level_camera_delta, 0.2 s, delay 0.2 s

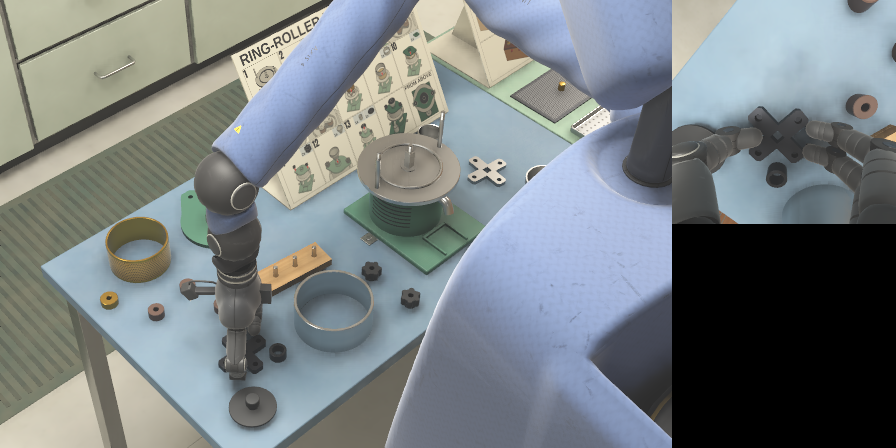R -130 1352 1048, 0 100 0, 5 0 100, 49, tips 0 -38 162, 15 35 161, -15 34 160. Base. Camera 1360, 1 71 70, 100 -1 0

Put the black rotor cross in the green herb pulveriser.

R505476505500503500485t500506498i500497499m500496498
